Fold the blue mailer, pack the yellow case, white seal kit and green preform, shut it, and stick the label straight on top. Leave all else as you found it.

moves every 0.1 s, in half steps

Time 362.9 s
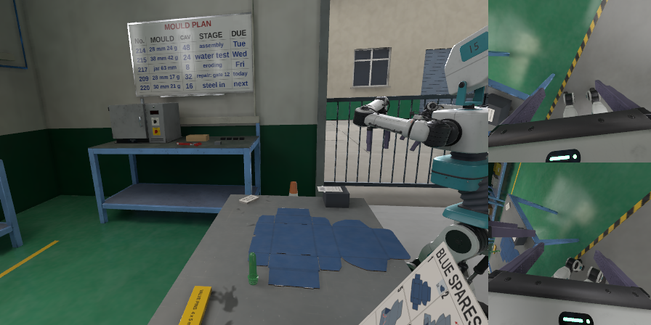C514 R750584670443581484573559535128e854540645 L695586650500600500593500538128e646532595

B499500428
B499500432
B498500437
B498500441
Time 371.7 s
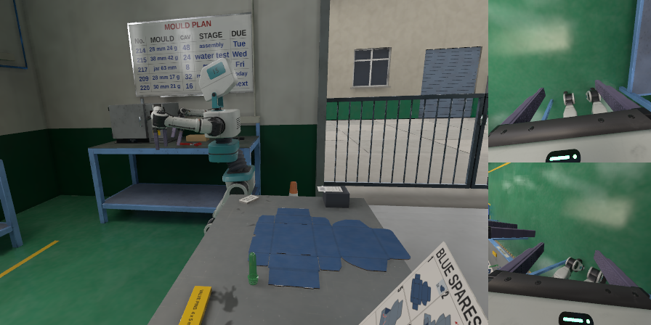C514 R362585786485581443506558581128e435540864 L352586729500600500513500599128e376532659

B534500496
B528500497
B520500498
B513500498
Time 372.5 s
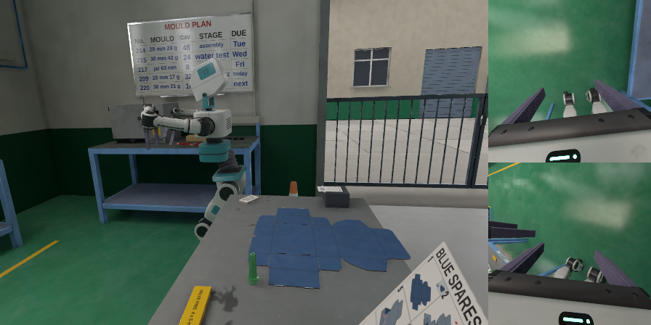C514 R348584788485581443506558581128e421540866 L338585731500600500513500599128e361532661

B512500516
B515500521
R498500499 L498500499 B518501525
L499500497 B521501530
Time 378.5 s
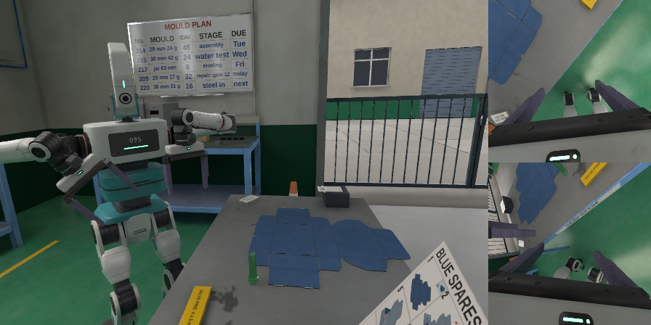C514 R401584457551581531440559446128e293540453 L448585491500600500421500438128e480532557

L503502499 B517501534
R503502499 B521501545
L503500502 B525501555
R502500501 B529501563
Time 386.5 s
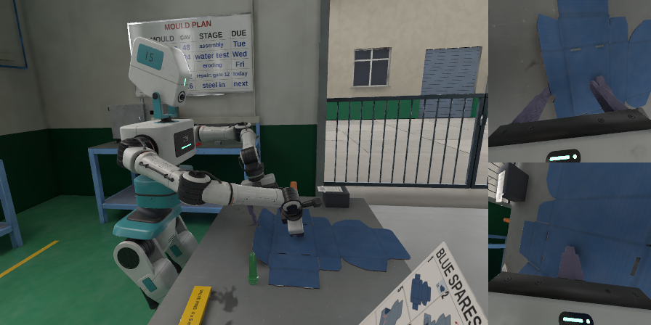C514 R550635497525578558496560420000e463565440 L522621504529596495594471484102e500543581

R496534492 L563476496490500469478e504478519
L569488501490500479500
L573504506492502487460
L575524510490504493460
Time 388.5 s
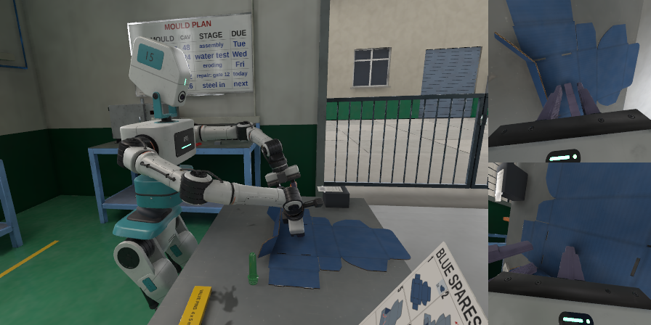C514 R550635497523578558496560420000e464565441 L547613505530593480593467485040e502543589

L434466547492502519500
L419492559492502523500
L414504560492502526500
L411510561491504528500
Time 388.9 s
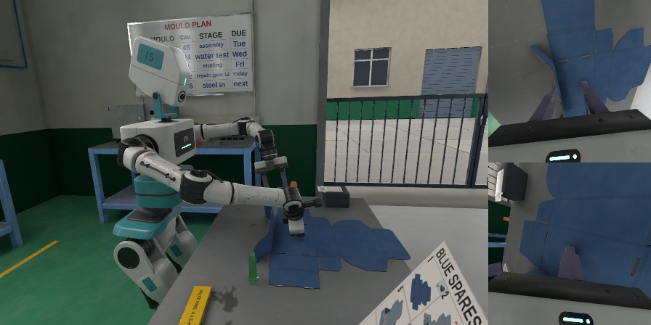C514 R550635497523578558496560420000e464565441 L530608517516595474597480485060e503542608

L411510561491504528500
L411510561491502528500e486516582
L416508557492502526500e481512579
L448506535495502518500
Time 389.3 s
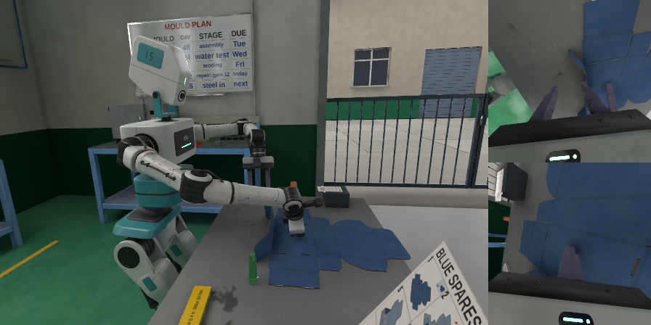C514 R550635497523578558496560420000e464565441 L511609530498594466599496484060e500545626

L482506512
hold
hold
L503504499
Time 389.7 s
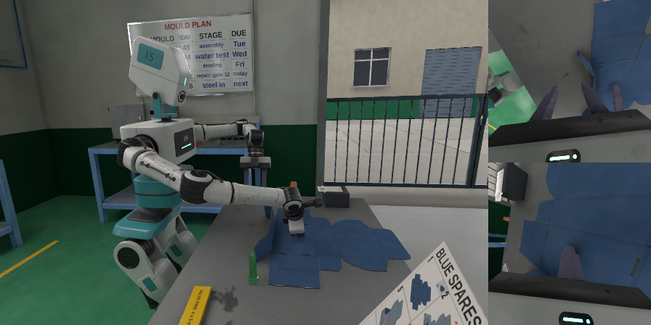C514 R550635497523578558496560420000e464565441 L509609532495594466599500483060e499546628

hold
L503504499
L503506499
hold
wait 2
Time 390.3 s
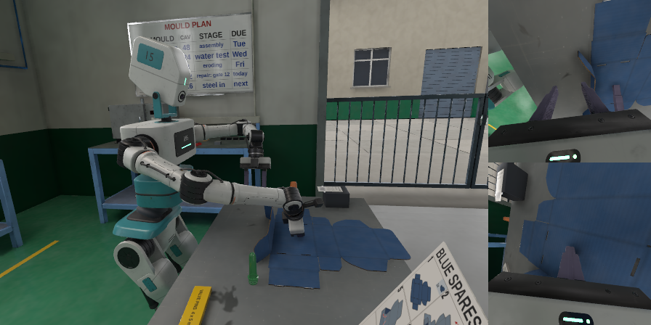C514 R550635497523578558496560420000e464565441 L508610532494594466599500483060e499546628

L504544498
L504584498
L501592498
L505576503
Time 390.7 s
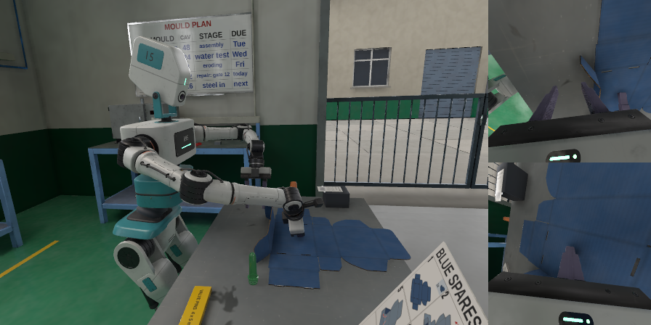C514 R550635497523578558496560420000e464565441 L509623532494594466599500483060e499552628

L520546523
L540516544
L557502544
L564502526
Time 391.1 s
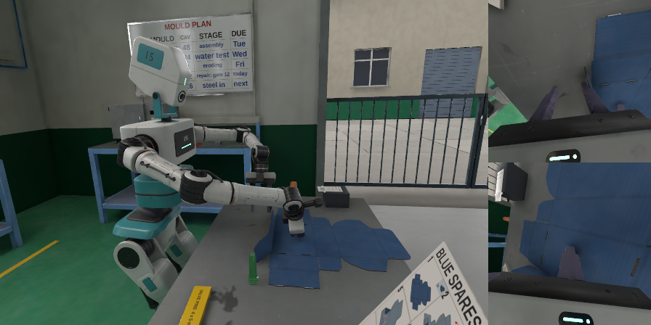C514 R550635497523578558496560420000e464565441 L516629539495594466599500483060e497555633

L569502501
L567504480
L557504461
L545502448
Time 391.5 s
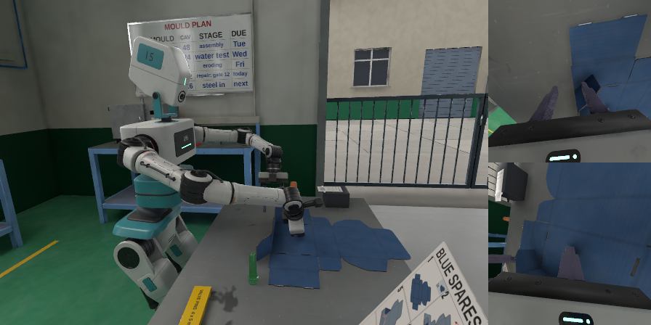C514 R550635497523578558496560420000e464565441 L529629536493594466599501483059e500556625

L525502437
L508502435e513496438
L491502438e508492452
L481502446500500500460
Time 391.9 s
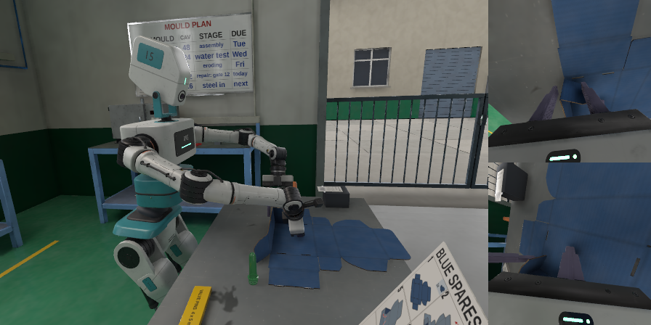C514 R550635497523578558496560420000e464565441 L531628523494594466599500483060e502556612

L481502456500500500460
L487502462500500500460
L494504477
hold
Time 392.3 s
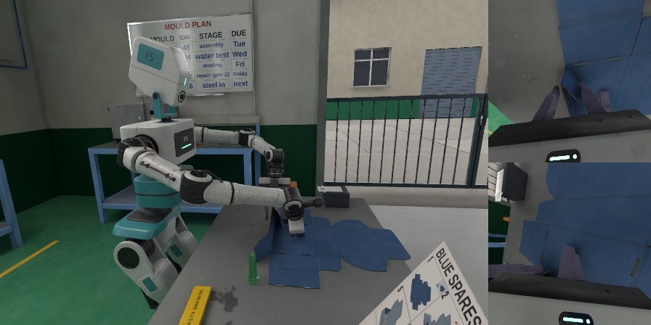C514 R550635497523578558496560420000e464565441 L527628515494594467599500483041e503556606

L503504499500500500460
R495528487
R485500468493502503500
R474466446494506506540
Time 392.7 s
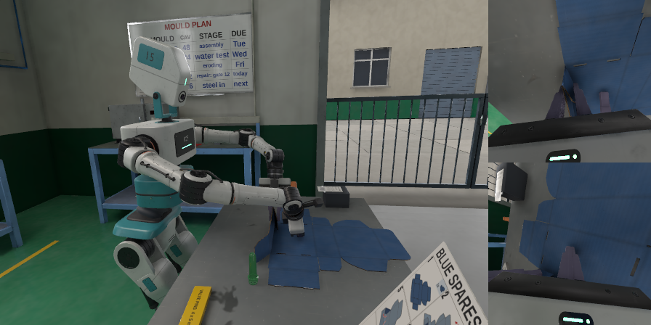C514 R550635495523579557496559420000e463564439 L528629515494594466599500483015e503556606

R460440444497518512540
R454426464499530519540e462436445
R450440478501540527540
R451452484502544530540
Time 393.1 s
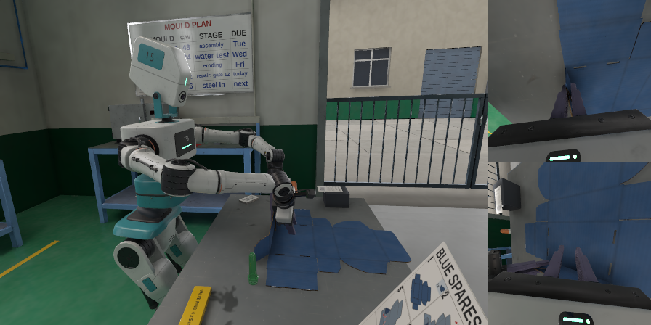C514 R540621486524583551471556423040e454553427 L528629515494594466599500483009e503556606

R450458485502544530520 L498500499
R448456487503544528500
R447458489502546530500
R448460487502546530500
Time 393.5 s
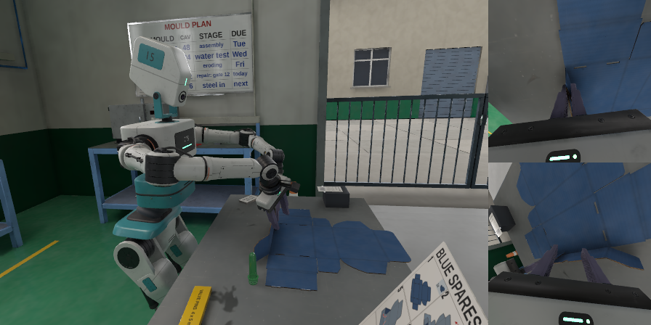C514 R529612483522587544436547440060e447544421 L528629515494594466599500484009e503556606

R448470484502544530500
R447480481502544530500
R444492479502544530500
R442500475503546528500
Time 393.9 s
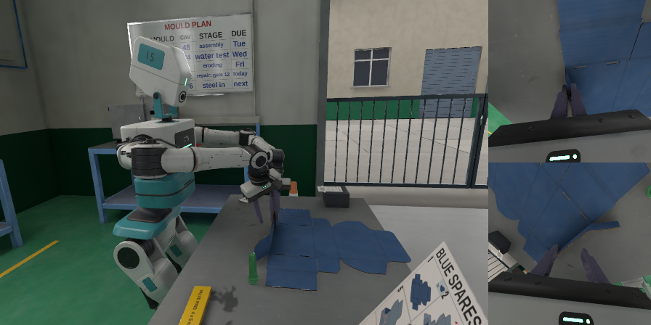C514 R517607479517591538411531467060e440539418 L528629515494594466599500483009e503556606

R441506473503546528500e465488484
R441510473502544530500
R441518473500544529500
R445530475501542527500
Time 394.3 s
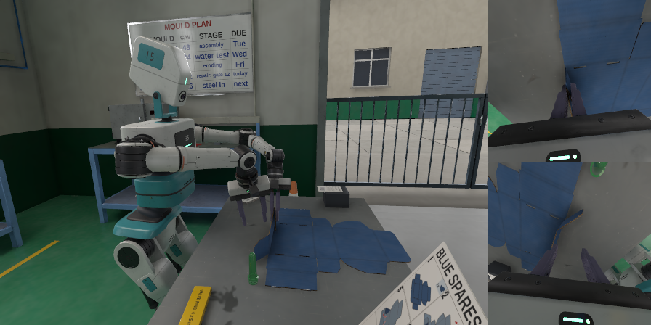C514 R504609473510593535401511500060e432537414 L528629515494594466599500483009e503556606

R460552480501532520500
R476574489501518513500
R491580496
R499568494499502502500e512514503
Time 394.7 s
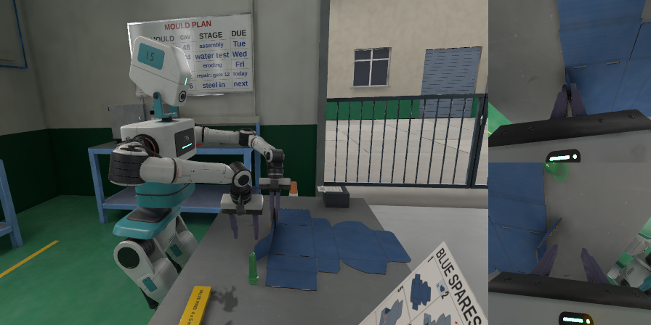C514 R498623470506594534401500516060e430542413 L528629515494594466599500483009e503556606

R508540470
R521512444
R536502442
R552500455
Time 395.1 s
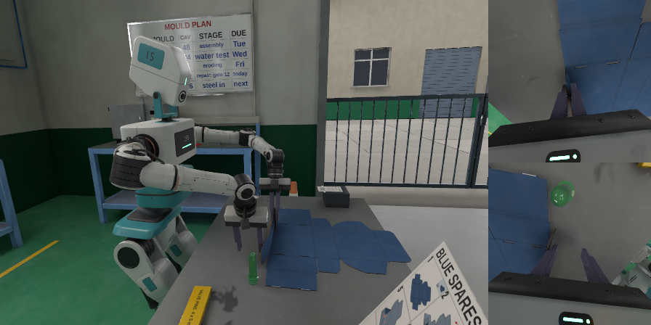C514 R503628461506594534401500517060e431543413 L528629515495594466599500484009e503555606

R562500476
R568500495
R564500516
R556500535
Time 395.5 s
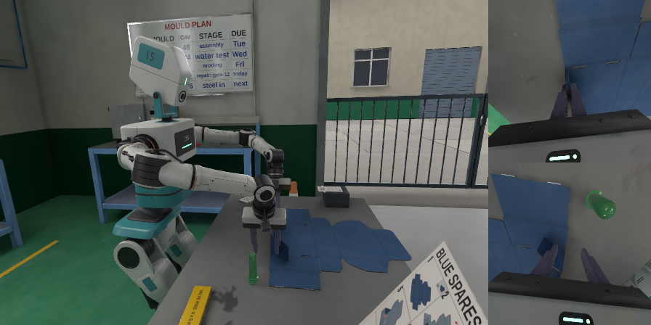C514 R516629459505594534401499516059e443545419 L528629515495594466599500485009e503555607

R543498551e543496529
R526498558e532490524
R507500561
R496500555501500498460
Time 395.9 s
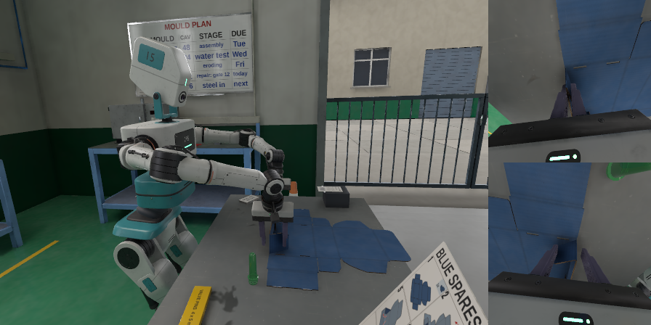C514 R522628471505594533401500517060e451543424 L528629515494594467599500484009e503556607

R494500549501500498460
R495500540500500500460
R499500523
R500500507500498500460
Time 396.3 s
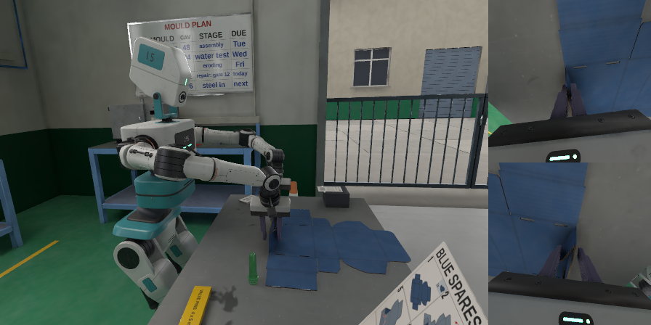C514 R521628480506594533401500517030e453543426 L527629515494594467599500483009e503556606

R500500500502500501470
R498502499502500501500
hold
hold
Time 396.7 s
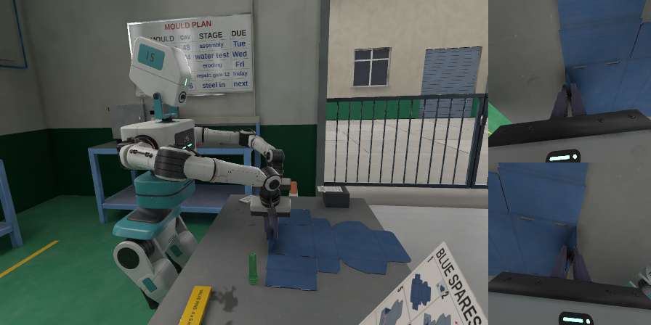C514 R521628480506594534401500517012e453543426 L528629515494594467599500484009e503556606

hold
hold
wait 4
L499496502
L498496503
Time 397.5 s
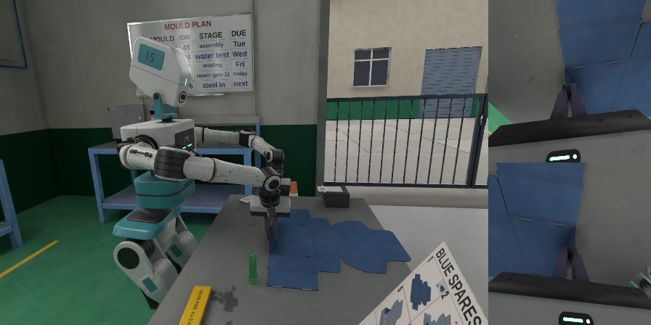C514 R521628480506594534402500517011e453543426 L527629515494594467599500484009e503556606

hold
hold
R497502508 L498498511
R494502520 L495498521
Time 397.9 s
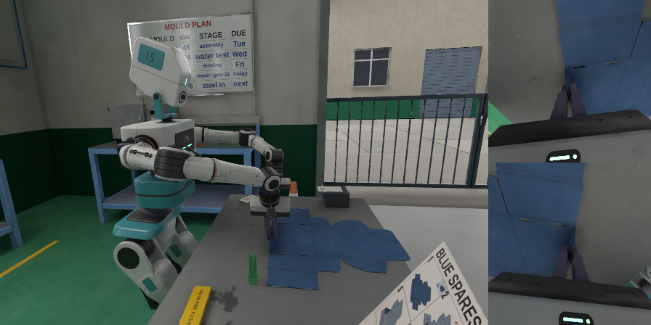C514 R521628481506594534402500517011e453543426 L527629516495594467599500484009e503556607

R491502535 L491498538
R488502550 L487498552497500501500
R486500560499496502500 L484498564
R482500565500494500500 L483498568500500500500
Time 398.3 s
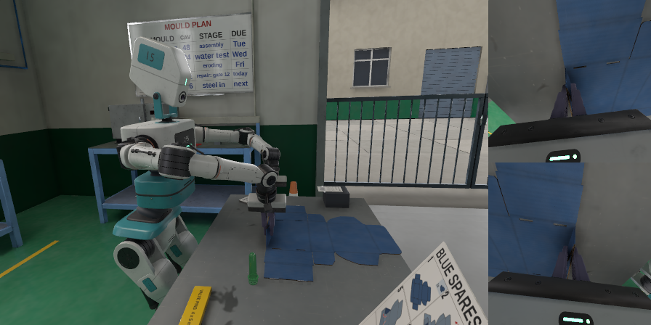C514 R519628491506594534401500517011e455542428 L525629526495594466599500485009e501555619

R485502562e523490523 L482498565
R485502555 L484498559502500501500
R489502541499496502500 L490500544
R492502526499496502540 L493500529501502503540
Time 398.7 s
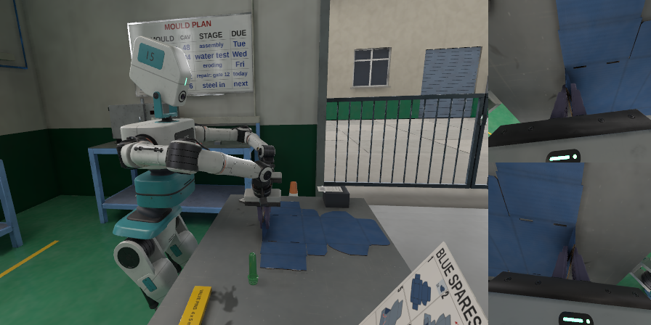C514 R516628503506594534401500516011e459540432 L521628538496594466599500486009e498554631

R495502511499496502540 L497500515502502501540
R498502503498498499540 L498498506500502500540
R501500503500498500540 L498500499500502500540
R500500500500498500540 L498500499500500500540
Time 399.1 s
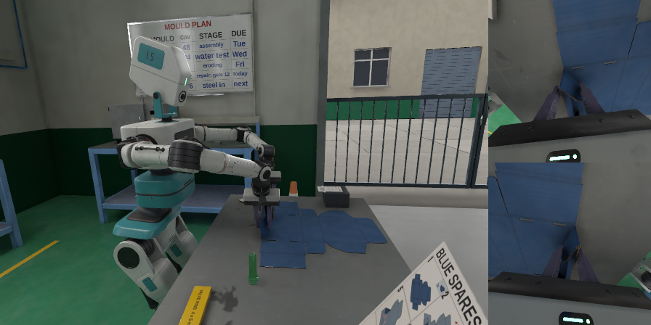C514 R516628504505594534401500515044e460540433 L521628540495594466599500486049e497554633

R500500500500498500540 L498502499502500501540
R500500500500500500539 L500500500500500500533
hold
hold
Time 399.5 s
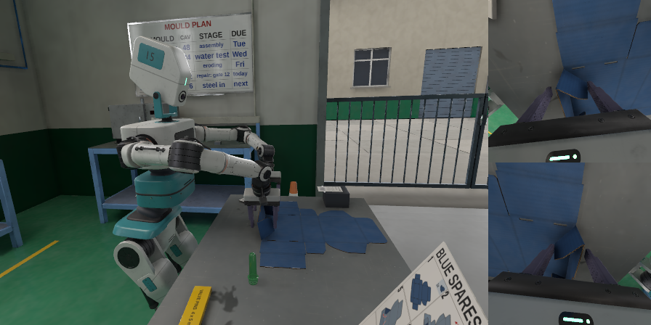C514 R516629504505594534401500514089e460540433 L521628540496594466599500486090e497554633

hold
hold
R503500499 L503500499
R507500500 L508500498
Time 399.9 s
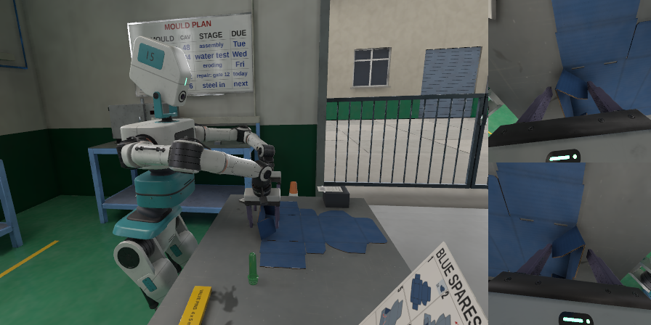C514 R516628504505594534401500514090e460540433 L521628540496594466599500486090e497554632

R516500498 L517500497
R524498497 L525500495
R529494496 L529494496
R529484493 L529484500
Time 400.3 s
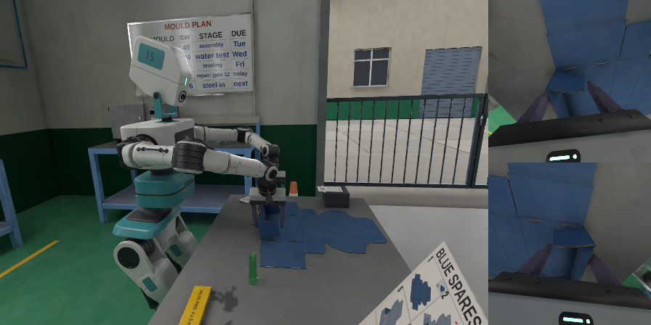C514 R522628503505594534401500514090e462541435 L527627539495594466599500486090e498555630

R517452482 L520450513
R507424468498498499510 L517422526501504498460
R512422460494486494500 L523424520501516491460
R522442460490470491500 L534450506501530481460
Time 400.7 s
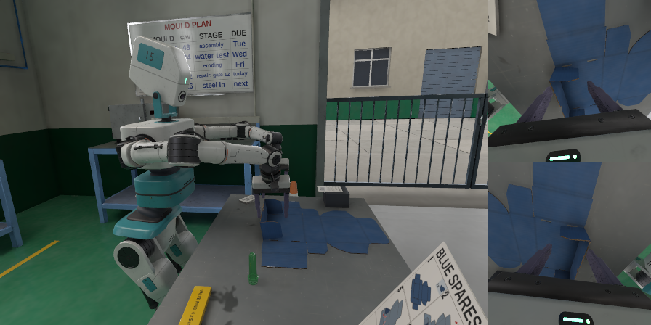C514 R525613496506595532400504507090e460536434 L532613543497594466597495478090e498549632

R533470465485460487500 L540482491502542475500
R539494471481456485500 L542504480502546472460
R541506475480454484500e523492530 L542514473503546471460
R541508475480452484500 L543516471503546471460
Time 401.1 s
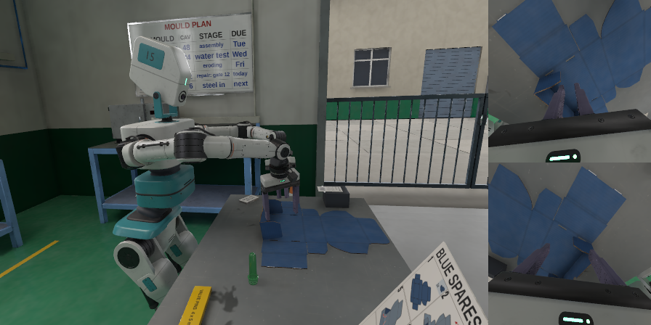C514 R533612490507598521405513472100e463534438 L541614538505595468581477446015e500548626

R541506475480452484500 L542516473501548469474
R542508473481454485500 L542516473500548471500e506504477
R543508476482454483500 L543516471500546471500
R543508476481454482500 L542514470501546469500
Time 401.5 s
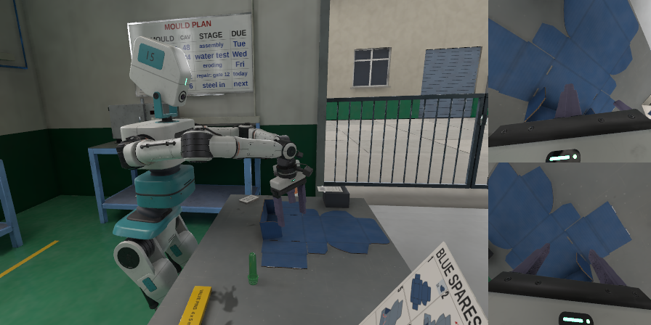C514 R542613485513599511423517438100e467535443 L550617532514593465550463422000e501550620

R544506477481454482500 L539516471501546469500
R544506477481454482500 L541514472501546469500
R544506477481454482500 L542514470503546471500
R544506477481454485500 L542514470503546471500
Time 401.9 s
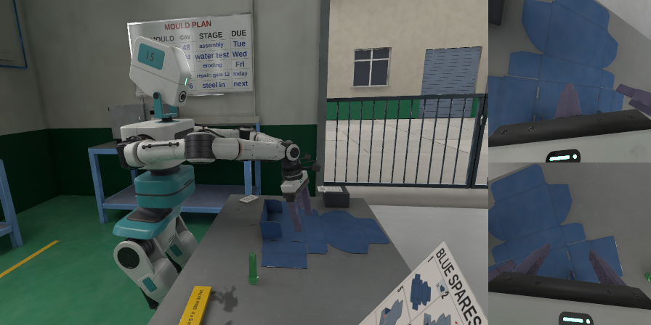C514 R552614479524597503452514414100e469537445 L559620526521589460511458410000e502553615

R543508479481452485500 L540514469500548471500
R542516480482454483500 L539518471500546471500
R534536482486464486500 L532536478501536477500
R524554485490474491500 L519556486501524484500
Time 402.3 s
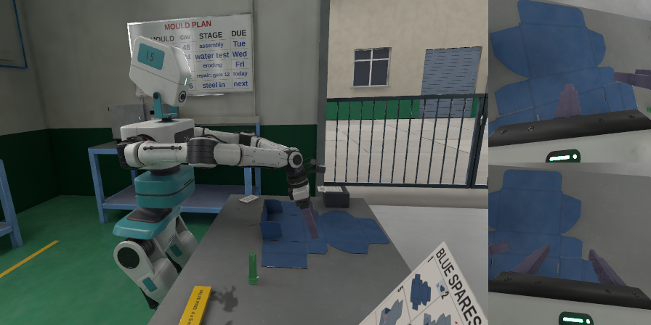C514 R560620475533594500481507402100e470541446 L566627520523586454476460412000e502559609

R513556495494486494500 L508556496501512491500
R506544499 L502546504
R500536500 L498536506
R500532500 L496534507
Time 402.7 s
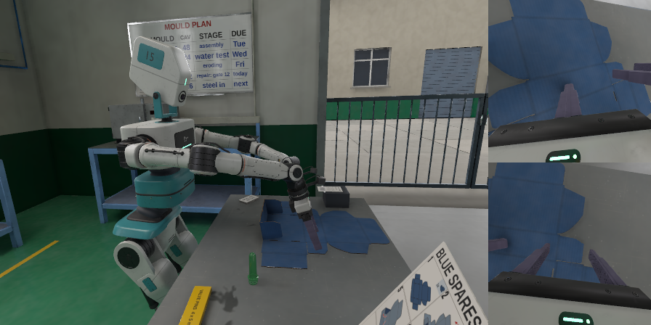C514 R561630475535594500485506401100e471546447 L567635521525585453472460413000e501564607

R500520500 L497528505
hold
hold
hold
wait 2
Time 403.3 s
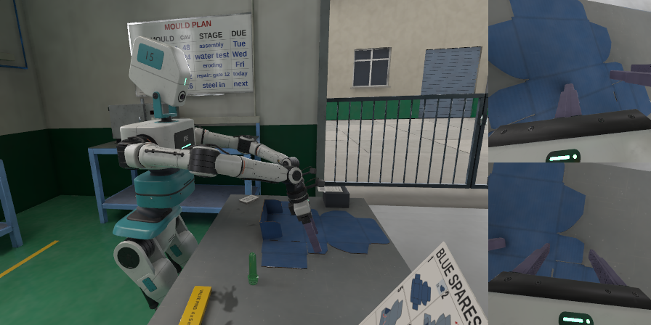C514 R561631475535594500485506401100e471548447 L567635521525584453472460413000e501565608

R504502501
R506504499
hold
hold
hold
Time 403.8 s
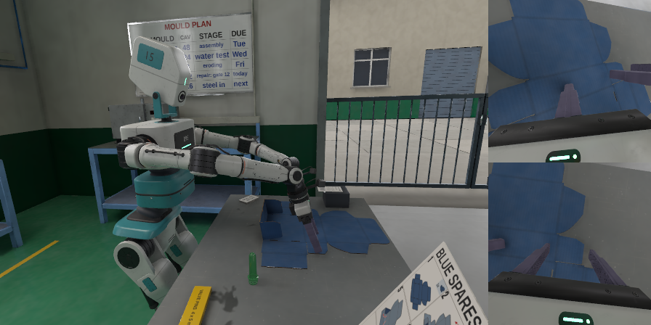C514 R561631475535594500485506401100e471548448 L567635521525584453472460413000e501565608

R509516501497500501500
R512530503496498502500
R510528507
R507514512
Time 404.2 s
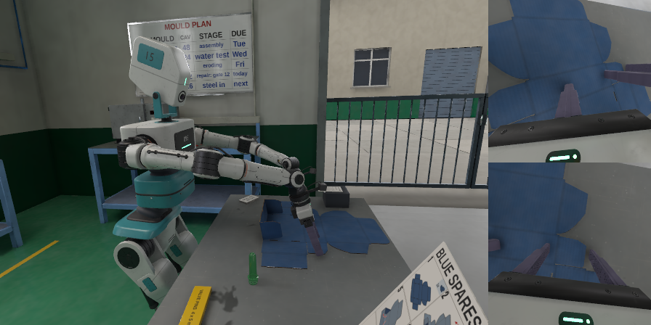C514 R563635476534594499486504401100e473551451 L567635521525584453472460413000e501565608

R506504516 L496526502
R505502521 L496526499
R503502517
R504502519501500498500 L495526497
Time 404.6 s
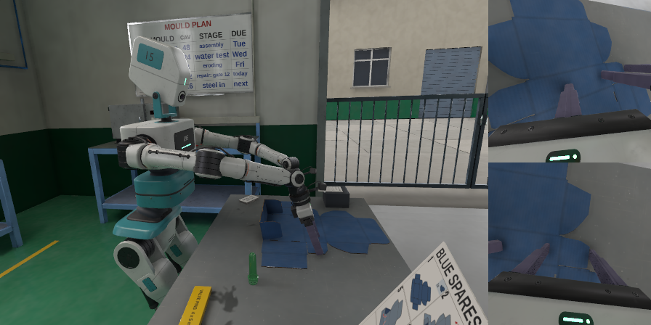C514 R563636478534594497485502401101e474551453 L567635521525585453472460413000e501565607

R504498519
hold
R502496518
R502492518
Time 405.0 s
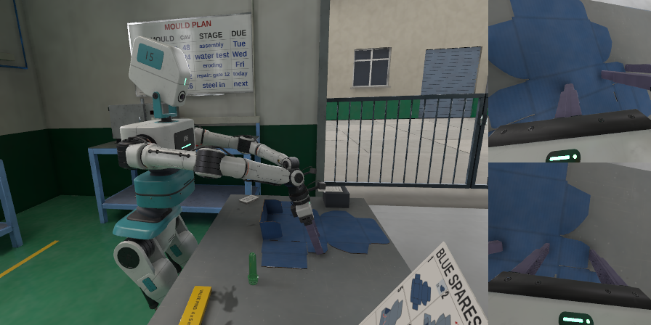C514 R563635478535594496485501401102e474550453 L567635521525585454472460413000e501564607

R504490519507498500500
R504490519510498499500
R504486519510498499500e497490493
R503484521510498499500e499484494
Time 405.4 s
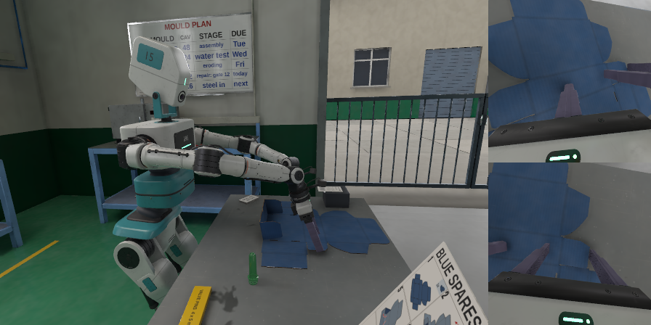C514 R563632478535594498485504401101e473548452 L567635521525585454472461413000e501565607

R504482522513500499500e495490489
R504478522518500498500
R503472524526498498500
R504468527531498497500
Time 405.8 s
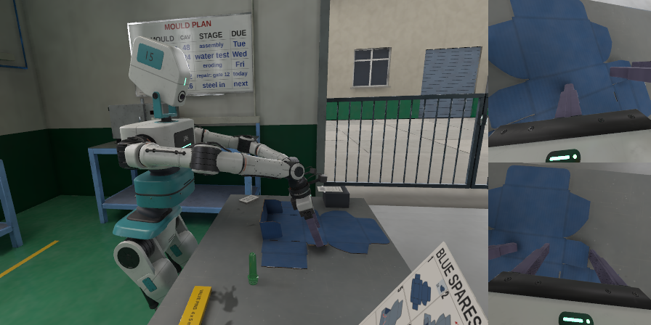C514 R563626479536593507485513402101e471546449 L567635521525585453472460413000e501564607

R504468527535498495500 L496526499
R504470522537498496500 L496526502
R505476528535500495500
R507486536529500496480 L497526505
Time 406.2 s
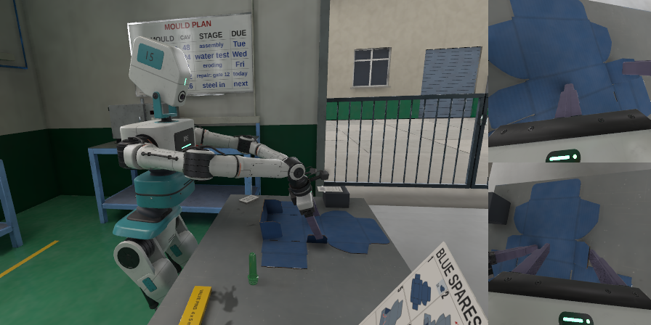C514 R564619484539587529487537408100e467549442 L567635521525585453472460413000e501565607

R509498537521500497500
R508508534513500499460
R507516536 L497526505
R507522536500500500460
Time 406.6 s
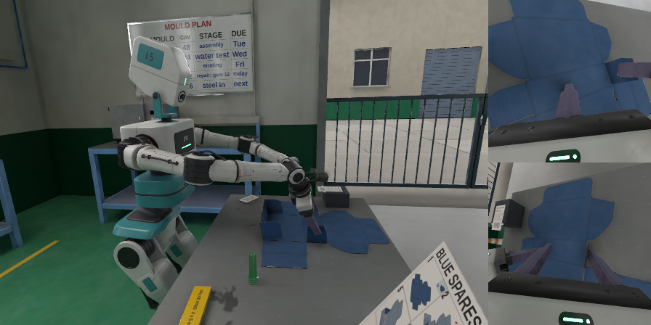C514 R565620492540583538487546412083e468552443 L567635521525584453472460413000e501565608

R508528534497500501462
R508532534496500502500
R507536529494500501500
R506540523
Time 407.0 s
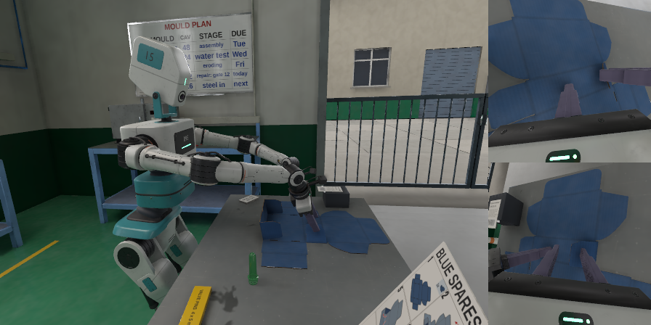C514 R566626500540585535487543411045e471554449 L567635521525584453472460413000e501565608

R504540515497500501500
R503538507 L494520508
R502524501 L488490528
L484460549508498503540
